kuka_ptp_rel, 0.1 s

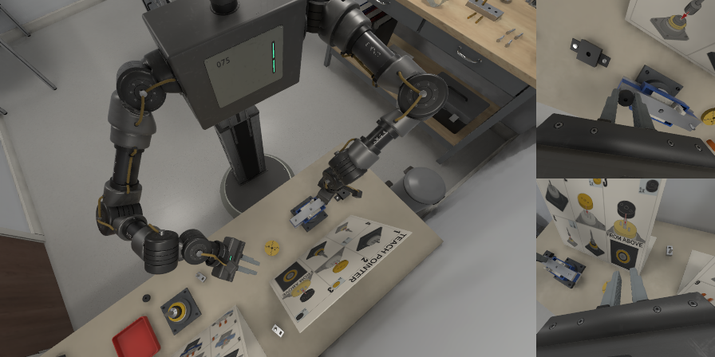R joints 26 43 -20 114 -70 -28 -106, 538 -252 1048, 53 47 -71, 66 -75 0, 17. L joints 86 10 -125 100 -55 -9 17, 448 110 928, 0 0 -100, 34 -94 0, 24. Torso joints 904. Base. Camera 617 -207 1837, -36 17 -92, 52 86 -4

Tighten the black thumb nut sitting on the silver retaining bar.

R: PTP_REL {A1 -0.19, A2 0.03, A3 0.08, A4 0.03, A5 0.13, A6 0.01, A7 -0.15}
L: PTP_REL {A1 0.21, A2 -0.36, A3 -0.51, A4 -0.08, A5 0.32, A6 0.26, A7 -11.32}
L: GRIP(0.0)
